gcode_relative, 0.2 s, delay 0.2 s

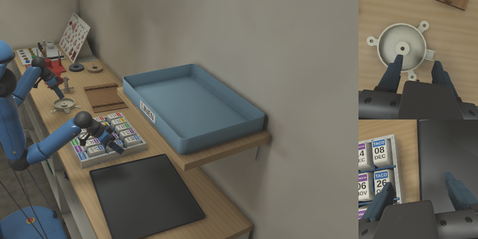R 491 -284 140, 63 0 -78, 0 -100 0, 94. L 397 349 112, 39 0 -92, 0 -100 0, 55. Base. Camera 21 -1544 1141, 45 71 -54, 86 -51 6

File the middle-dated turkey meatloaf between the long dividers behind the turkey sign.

T1 G91 G1 X-0.7 Y-1.7 Z0.3
